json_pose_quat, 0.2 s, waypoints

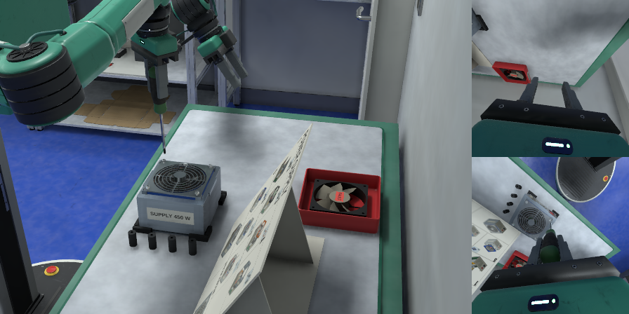R 451 -79 279, 1 0 -100, -75 66 -1, 29. L 563 184 202, 57 -5 -82, 8 100 0, 50. Base. Camera 859 -1146 795, -19 84 -52, 98 22 0
{"right": {"position": [0.451, -0.079, 0.279], "rotation": [0.006, -0.410, 0.912, -0.001], "gripper": 0.029}, "left": {"position": [0.563, 0.184, 0.202], "rotation": [0.300, 0.038, 0.953, -0.014], "gripper": 0.050}, "base": [0.000, 0.000, 0.000]}

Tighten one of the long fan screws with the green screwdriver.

{"right": {"position": [0.450, -0.079, 0.275], "rotation": [0.005, -0.417, 0.909, 0.000], "gripper": 0.000}}
